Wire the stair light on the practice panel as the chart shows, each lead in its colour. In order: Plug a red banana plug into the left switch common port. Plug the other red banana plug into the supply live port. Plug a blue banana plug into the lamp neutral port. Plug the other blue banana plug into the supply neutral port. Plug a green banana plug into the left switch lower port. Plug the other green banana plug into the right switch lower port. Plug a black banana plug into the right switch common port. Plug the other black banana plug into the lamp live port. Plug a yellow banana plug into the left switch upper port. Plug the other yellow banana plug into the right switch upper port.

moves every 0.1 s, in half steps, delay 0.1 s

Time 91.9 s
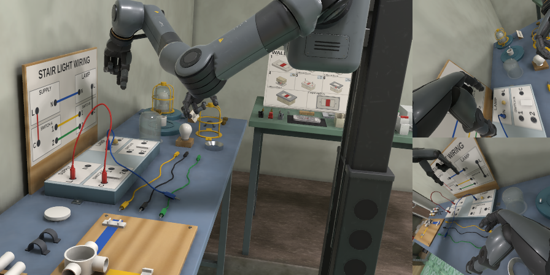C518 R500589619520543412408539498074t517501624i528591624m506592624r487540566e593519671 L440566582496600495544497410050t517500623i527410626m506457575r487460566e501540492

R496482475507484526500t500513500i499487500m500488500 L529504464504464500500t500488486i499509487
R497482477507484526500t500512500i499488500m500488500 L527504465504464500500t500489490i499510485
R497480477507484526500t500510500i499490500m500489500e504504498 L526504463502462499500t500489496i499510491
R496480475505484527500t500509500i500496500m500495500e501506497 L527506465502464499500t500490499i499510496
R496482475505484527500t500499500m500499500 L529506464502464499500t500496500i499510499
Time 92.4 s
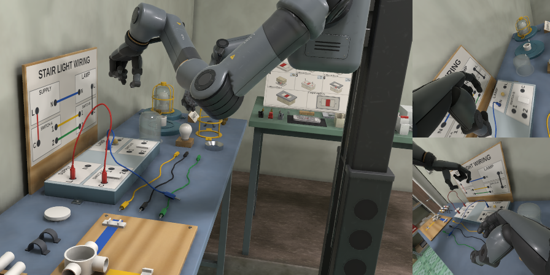C518 R499584612521554418402517486037t517518624i526572625m506572625r487540566e594521670 L447567572497600497571500430024t517481608i527424610m506457575r487460566e510549485

R497482474507484526500t500511498i499493499m500493498r500500499 L529504464502464499500t500499500i499505500
R498482476507486526500t500502500i500498500m500498500r500500501 L529504464503464501500i499505500
R498480476505486527500t500509498i500497499m500496499r500500499 L527506465503464501500t500499500
R498480476507484526500t500499501i500502501m500502501r500500501 L527506465502464499500t500497500
R497482474507484526500 L529504464502464499500t500496500
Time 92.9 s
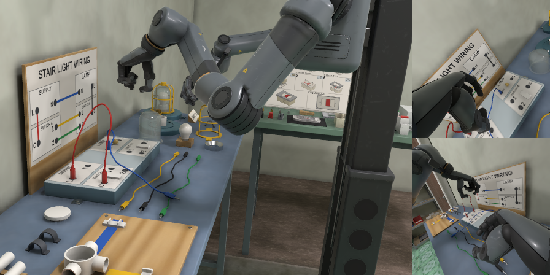C518 R498579606518564425404494472024t517527623i525567624m506567624r487540566e595524669 L455568563498600500591502458014t517476608i526435609m506457575r487460566e519556481

R496482475507484526500 L529506464502462499500t501498499i500503499m500500499
R497482474505484527500 L529508464502462499500t500500499i500501500m500499500
R498482476505484527500 L527510465502464499500t500499499i500501499
R498482476507484526500 L527518465502464499500t500499500i500498500
R498482476507486526500 L529524464503464501500
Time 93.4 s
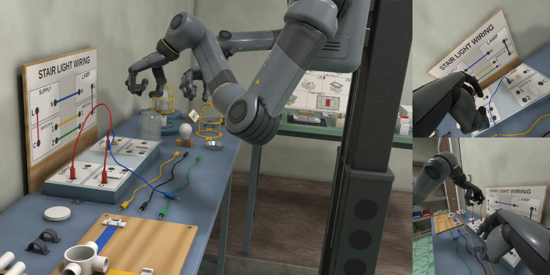C518 R497575599512572432414473457027t517525624i525569625m506568625r487540567e595528667 L463570553498600502600502492010t517473607i525437609m506456575r487460566e529561480

R498482476507486526500 L529530464503464501500i500499501m500501500
R498482476507484526500 L527532465502464499500e536512492
R498482476507484526500 L529532464502464499500
R497482474505484527500 L529532464502464499500
R498482476505484527500 L527530465504464498500
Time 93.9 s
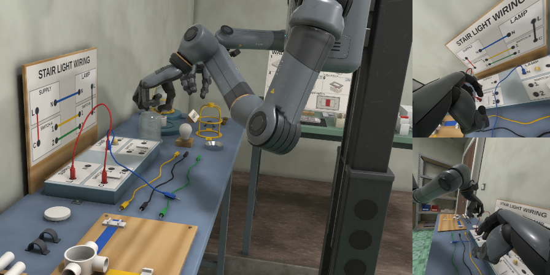C518 R496570593503579438430457443027t517525624i525569625m506568625r487540567e594531666 L470578543497600504596502527009t518472607i526435609m506457575r487460566e540565478

R498484476506484524500e489506501 L527530465504464500500
R499484478506486524500 L529532464503464501500
R499486480505488522500 L529532464502464499500
R498490488503492514500 L529532464502464499500
R498494492502494508500 L527532465502464499500
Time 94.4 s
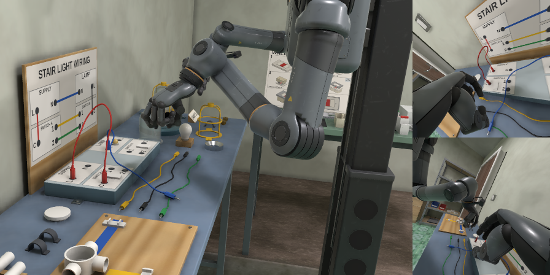C518 R496566587492581443450447432027t517525624i525569625m506568625r487540567e591534665 L478586534496600506582500558009t518472607i526435609m506457575r487460566e553567478

L529532464502464499500e552506517
L529532466503464501500e558506523
L529532469503464501500
L523538472502470499500
L515550478502478499500
